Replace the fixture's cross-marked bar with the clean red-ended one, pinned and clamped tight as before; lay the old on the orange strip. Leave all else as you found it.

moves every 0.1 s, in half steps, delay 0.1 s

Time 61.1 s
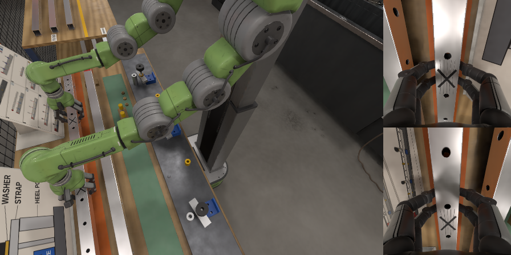C556 R374683383501600500592499540033t519476645i518525646m482525646r482476645e443603416 L411683299501600500408501460033t518524646i518475646m482475646r482524646e482603328

R505516503 L504514502
R505514503t500523491i500464483m500465484r500533485 L505514503t500475490i500536483m500536483r500465484
Rt500508498i500487497m500487497r500512497 L504506502t500491497i500514496m500513496r500487496
Rt500499500i500500501m500500501r500499500 Lt500501500i500499500m500499500r500500501
Rt500499500i500501500m500501500 Lt500501500i500499500m500499500r500501500
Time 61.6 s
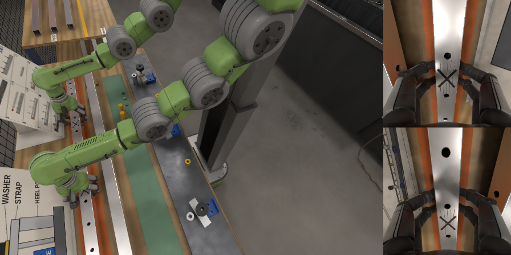C556 R374688384500600500592500540035t519475646i518526647m482526646r482475646e442603416 L411688299500600500409500460035t518525646i518474647m482474646r482525647e481603328

Rt500499499i500501499m500501499r500499499 L504494502t500501500i500499500m500499500r500501500
Rt500499499i500501499m500502499r500499499 Lt500502500i500499500m500499500r500502499
Rt500495500i500506500m500505500r500495500 Lt500505500i500495500m500496500r500506500
Rt500490501i500509500m500508500r500490501 Lt500510500i500490500m500491500r500510500
Rt500492501i500507500r500492501 Lt500508500i500492500m500493500r500508500
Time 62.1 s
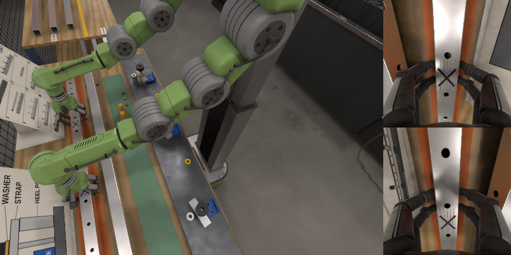C556 R374688384500600499592500540044t519470646i518531647m482530646r482471646e442603416 L411688299500600500409500460044t518530647i518470647m482470647r482530647e480603327

Rm500504500 Lt500504500i500496500
hold
R504496502
R507494502 L505496503
R507496502
hold
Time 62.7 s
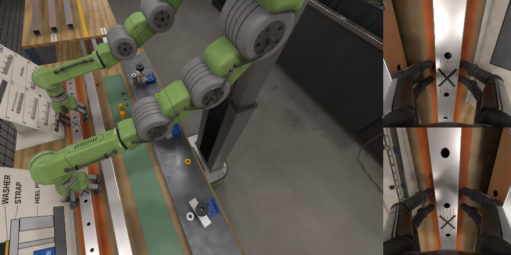C556 R374687384500600499592500540056t519464646i518536646m482535646r482464646e443603416 L411688299500600500409500460056t518536647i518464647m482464647r482536647e481603328

hold
R501474502 L504476502
R504450502 L503452500
R506432500 L503432500
R510426496 L507422499498500504500
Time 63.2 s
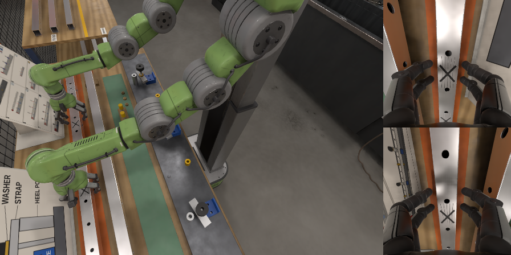C556 R375682384500600499592501540056t519464646i518536646m482535646r482464646e444604417 L412683299500600500409500460056t518536647i518464647m482464647r482536647e482604328

R527432479 L512414495495500510500
R548448458 L518412490493500514500
R567474439 L527406482490500525500
R579494426 L536400474486500533500
R586502422 L540398473485500534500
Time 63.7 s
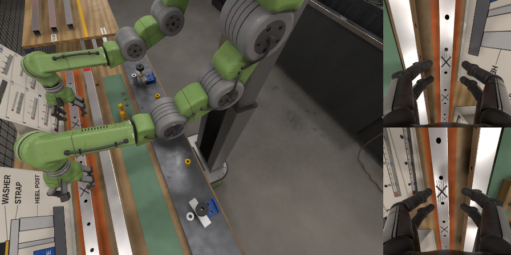C556 R384668375499600499592501540056t519464646i518536646m482535646r482464646e451605415 L415660297487599494410485460056t518536647i518464647m482464647r482536647e493608331

R586504422 L540396473483500536500
R585504424 L537400476483500536500
R582504423 L533408477485500534500
R580504425 L524428482488500526500
R577504430 L518450487492500518500
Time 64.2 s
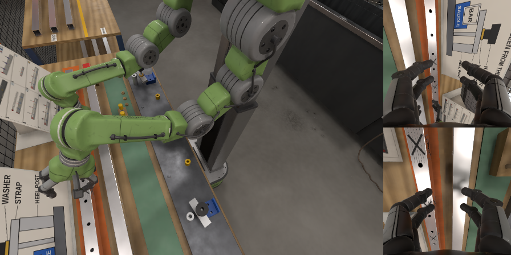C556 R406669354499600500592501540056t519464646i518536646m482535646r482464646e462606408 L424632289455587480420451465056t518536647i518464647m482464647r482536647e511613336

R562502443 L510472494495500510500
R544500462
R524500482
hold
hold
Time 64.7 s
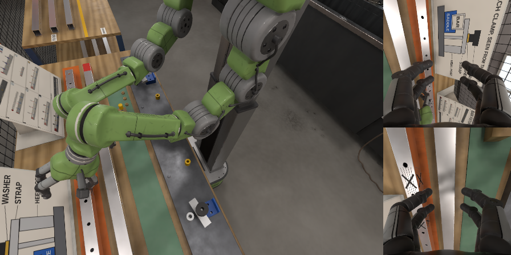C556 R421670340499600500592500540056t519464646i518536646m482535646r482464646e468606402 L426625287447582477425443467056t518536647i518464647m482464647r482536647e515614337

hold
hold
L501498502
hold
hold
hold
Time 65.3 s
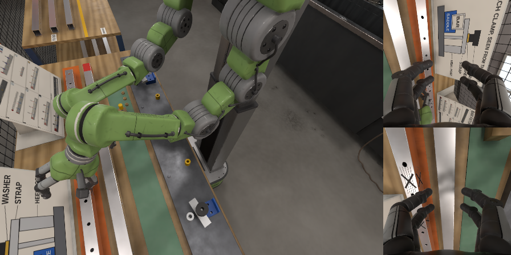C556 R421670340500600500592500540056t519464646i518536646m482535646r482464646e468606402 L426625287448582477425443467056t518536647i518464647m482464647r482536647e514614337

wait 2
R500498503 L498498504
hold
R500500503
R500500503
hold
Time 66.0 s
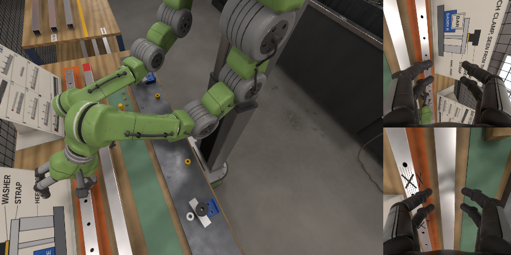C556 R420670340500600500592500540056t519464646i518536646m482535646r482464646e467606402 L425625287448582477425443467056t518536647i518464647m482464647r482536647e514614337

hold
R503508503
R503518503502500499500
R501526502
R500530500
R503534503
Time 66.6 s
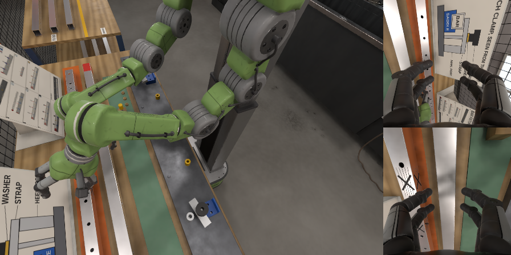C556 R420674340501600500592499540056t519464646i518536646m482535646r482464646e467606401 L425625287448582477425443467056t518536647i518464647m482464647r482536647e514614337

R503530503
R503526503
R501522502t500503500i500497500m500498500r500503500
R500514503t500508500i500492500m500492500r500508500
Rt500512500i500488500m500488500r500512500
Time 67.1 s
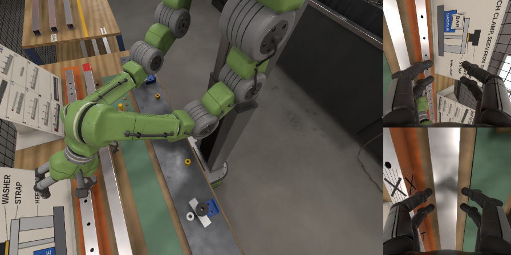C556 R421682340501600501592499540055t519465646i518536646m482535646r482465646e466608401 L425625287448582477425443467056t518536647i518464647m482464647r482536647e514614337

Rt500512500i500488500m500488500r500512500
Rt500511500i500489500m500489500r500511500
Rt500508497i500488496m500488496r500512496
R503500503t500520491i500470487m500470487r500529487
Rt500531484i500456475m500456475r500543475
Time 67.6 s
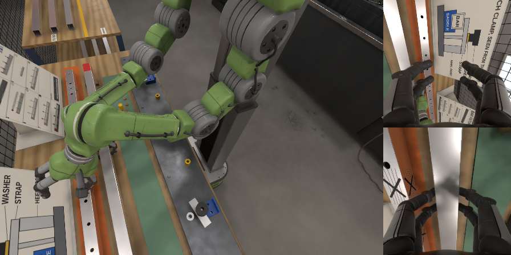C556 R420683340500600500592499540036t519475648i518526647m482526647r482475647e466608401 L425625287448582477425443467056t518536647i518464647m482464647r482536647e514614337

Rt500532484i500456475r500544475
Ri500457476m500457476
Rr500543476
R501496502500500503500
R503494500497500508500
R503490500493500514500
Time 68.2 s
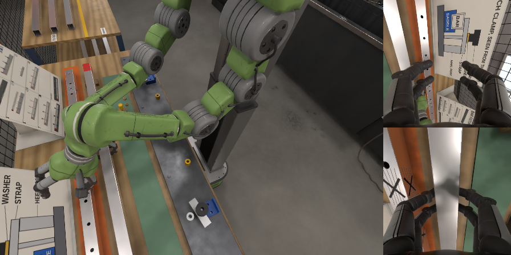C556 R420683340499600500592501540033t519476646i518525646m482525646r482476646e467608401 L425625287448582477425443467056t518536647i518464647m482464647r482536647e514614337

R503488500490500519500
R500486500488500526500
R500486500485500532500
R498486501485500534500
R500486500483500536500 L503498503
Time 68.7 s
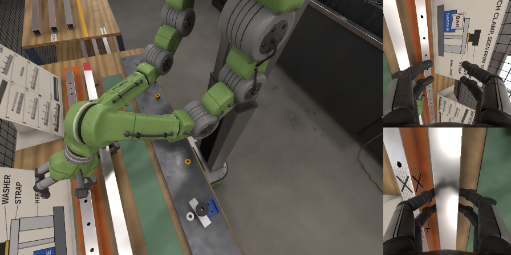C556 R420682340478597490589524539033t519476646i518525646m482525646r482476646e475615409 L425626287448582477425443467056t518536647i518464647m482464647r482536647e514614337

R500488500483500539500
R501488502483500539500
R501490502482500537500
R501492502482500537500
R500494500483500536500
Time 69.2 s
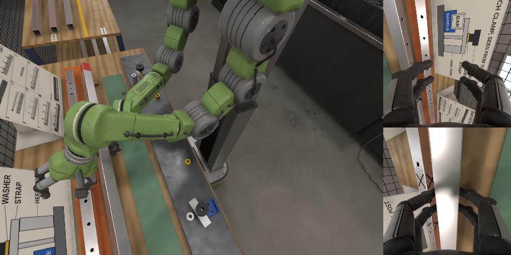C556 R418681339447582477575558533033t519476646i518525646m482525646r482476646e487622421 L425626287448582477425443467056t518536647i518464647m482464647r482536647e514614337

R500496500485500532500
R501498502487500527500
R501498502490500522500
R501500502493500517500t499523491i500464484m500465484r500533485
R503498503495500510500t500508498i500487497m500487497r500512497
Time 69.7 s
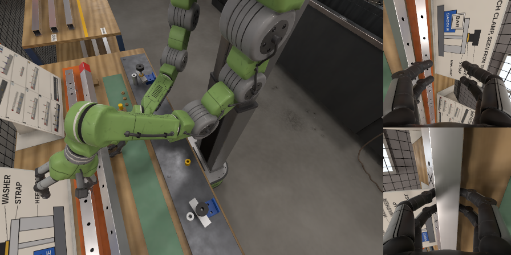C556 R417681338429562469557578525033t519477645i518526646m482525646r482476646e491626428 L425626287448582477425443467056t518536647i518464647m482464647r482536647e514614337

R507498505t500499500i500500501m500500501r500500501
R508498506i500501500m500501500r500499500
R508500506t500498500i500500499m500500499r500498500
R509502508t500497500i500500499m500500499r500497500
R511500506t500494500i500502499m500502499r500493500
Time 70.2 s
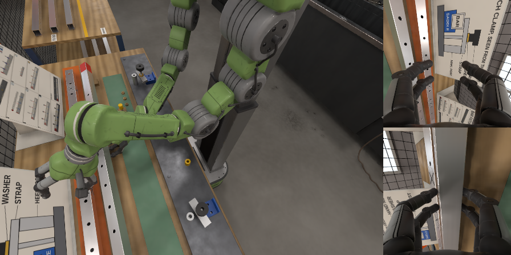C556 R419681339427560468555580524041t519475646i518531647m482531647r482475646e492626429 L425626287448582477425443467056t518536647i518464647m482464647r482536647e514614337

R510496505t500488501i500507499m500507499r500488500
R510492505t500488501i500508499m500508499r500486501
R510494505t500491500i500506498m500506498r500490500
R508496506503500497500t500495500m500503499
R505498506508500482500
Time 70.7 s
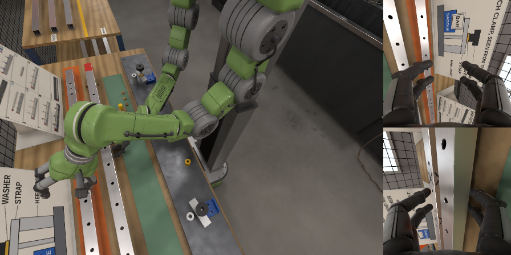C556 R420681340427560468555580524068t519460646i518544646m482544646r482460647e493627430 L425626287448582477425443467056t518536647i518464647m482464647r482536647e514614337

R500498503517502464500i500499500m500499500
R494498500525502446500i500498500m500497500
R493498498530500434500i500496500e444468424
R495498497532500427500i500496500m500496500
R496498498530500428500i500497501m500498501
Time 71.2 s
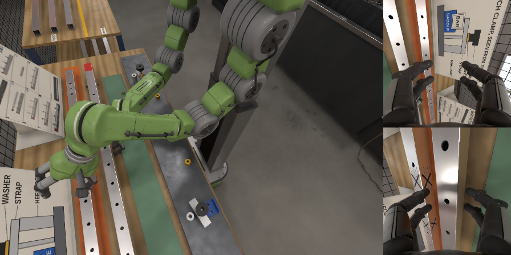C556 R420682340459589483582545536068t519459646i518543646m482543646r482459646e486622420 L425626287448582477425443467056t518536647i518464647m482464647r482536647e514614337

R496496498527500439500i500499501
R498496501522498452500
R501496504512500471500
hold
R502498506502500499500
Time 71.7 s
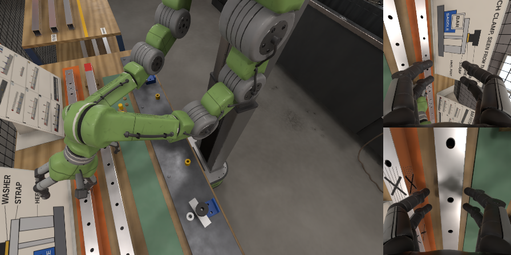C556 R421682340500600500592500540067t519459646i518541647m482541647r482459646e467609401 L425626287448582477425443467056t518536647i518464647m482464647r482536647e514614337

hold
hold
hold
hold
hold
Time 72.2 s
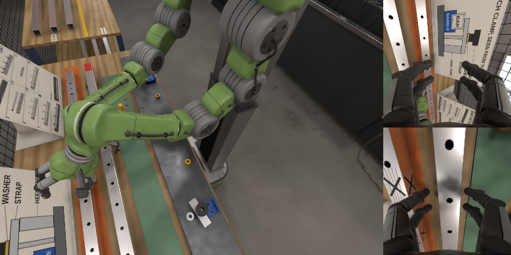C556 R421682340500600500591500540067t519459646i518541647m482541647r482459646e467608401 L425626287448582477425443467056t518536647i518464647m482464647r482536647e514614337

R504500502
R507500502
R508502503
Rt499503500i500497500m500497500r500503500
R504502502t499508500i500492500m500492500r500508500
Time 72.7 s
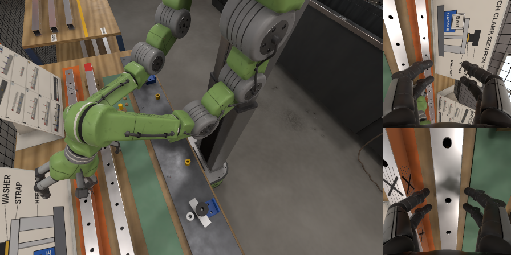C556 R422683340500600500591500540067t519459646i518541647m482541647r482459646e467609401 L425625287448582477425443467056t518536647i518464647m482464647r482536647e514614337

Rt500512500i500488500m500488500r500512500
Rt500512500i500488500m500488500r500512500
Rt500512500i500488500m500488500r500512500
Rt500512500i500488500m500487500r500512500
Rt500502499i500495499m500495499r500504499
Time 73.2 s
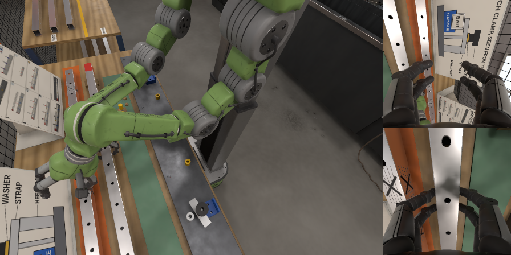C556 R422683340500600500591500540037t518474647i518527647m482527647r482474647e468609401 L425626287448582477425443467056t518536647i518464647m482464647r482536647e514614337

Rt500514494i500478491m500477491r500520492
Rt500526487i500461481m500461480r500536482
Rt500533484i500456475m500456474r500544475
Ri500457476m500457475r500543476
Rt500531485m500457476r500542477
hold
hold
R500494503
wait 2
R501480502
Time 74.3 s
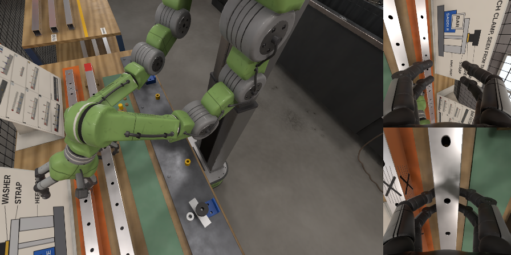C556 R422683340500600500591500541033t518476646i518525646m482525646r482476646e468609401 L425626287448582477425443467056t518536647i518464647m482464647r482536647e514614337

R500464503
R499440498
R500422500
R503400500
R501390502
